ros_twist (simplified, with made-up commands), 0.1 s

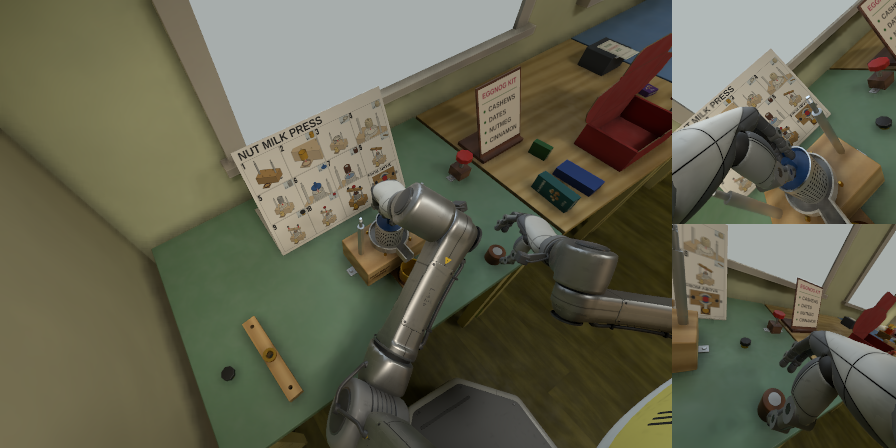R 436 -196 78, 28 10 -95, 76 -63 16, 68, tips 12 9 134, 26 93 135, 7 93 136, -11 43 71. L 595 30 162, 11 -2 -99, -98 15 -11, 7, tips 16 -36 134, 26 -58 135, 6 -59 135, -11 -47 60. Base. Camera 238 307 789, 53 -20 -83, -46 -89 -7

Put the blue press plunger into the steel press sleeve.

right_twist: {linear: {x: 0.000, y: 0.000, z: 0.000}, angular: {x: 0.00, y: 0.00, z: 0.00}}
right_gripper: {position: 0.068}
right_thumb: {thumb_x: 0.000, thumb_y: 0.000, thumb_z: 0.000}
right_index: {index_x: 0.000, index_y: 0.000, index_z: 0.000}
right_middle: {middle_x: 0.000, middle_y: 0.000, middle_z: 0.000}
right_ring: {ring_x: 0.000, ring_y: 0.000, ring_z: 0.000}
left_twist: {linear: {x: 0.000, y: 0.000, z: 0.000}, angular: {x: 0.00, y: 0.00, z: 0.00}}
left_gripper: {position: 0.000}
left_thumb: {thumb_x: 0.000, thumb_y: 0.000, thumb_z: 0.000}
left_index: {index_x: 0.000, index_y: 0.000, index_z: 0.000}
left_middle: {middle_x: 0.000, middle_y: 0.000, middle_z: 0.000}
left_ring: {ring_x: 0.000, ring_y: 0.000, ring_z: 0.000}
cmd_vel: {linear: {x: 0.000, y: 0.000}, angular: {z: 0.00}}
